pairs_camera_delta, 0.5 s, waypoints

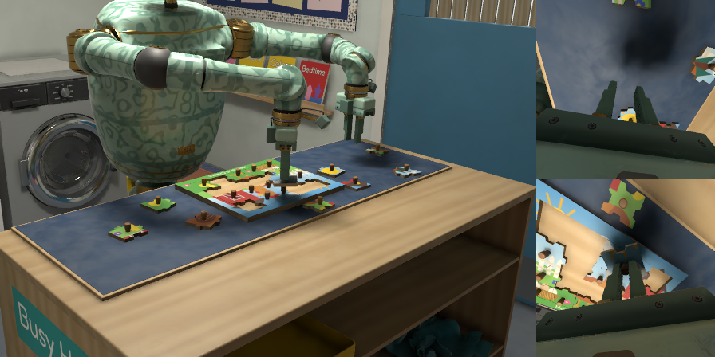R 39 -12 1452, -3 94 34, -3 34 -94, 12. L 240 -116 1765, -3 94 34, 61 28 -74, 29. Base. Camera 560, 3 -94 -34

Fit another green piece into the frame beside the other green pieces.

R: position x=+38 y=-9 z=+61 rotation rx=+1.0 ry=-32.8 rz=-12.0 grip=-11 | L: position x=+86 y=-22 z=+93 rotation rx=+0.0 ry=-0.5 rz=-0.2
